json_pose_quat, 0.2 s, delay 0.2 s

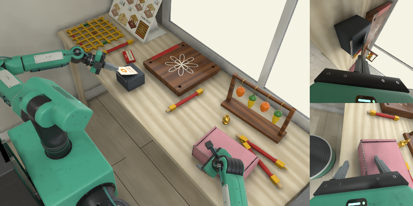R 546 -177 818, 19 65 -74, 94 11 33, 81. L 520 475 864, 71 -58 -41, 51 0 86, 0. Base. Camera -14 -567 1894, 40 53 -75, 80 -60 0
{"right": {"position": [0.546, -0.177, 0.818], "rotation": [0.138, -0.580, -0.731, -0.334], "gripper": 0.081}, "left": {"position": [0.520, 0.475, 0.864], "rotation": [0.521, 0.691, 0.478, 0.150], "gripper": 0.000}, "base": [0.000, 0.000, 0.000]}

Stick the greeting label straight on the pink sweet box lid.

{"right": {"position": [0.546, -0.177, 0.815], "rotation": [0.141, -0.583, -0.730, -0.327], "gripper": 0.080}, "left": {"position": [0.526, 0.475, 0.896]}}
